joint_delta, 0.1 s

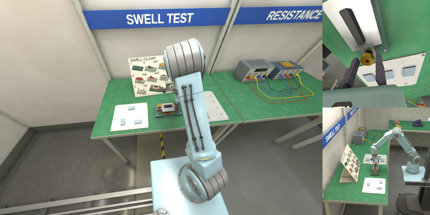R joints -22 33 -30 111 12 49 59, 530 -5 77, 0 1 -100, 100 -10 0, 40. Torso joints 458. Base. Head -8 50. Camera 17 174 636, 64 -9 -76, -13 -99 0

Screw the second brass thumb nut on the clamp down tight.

R547483580503439482299500 B500500500
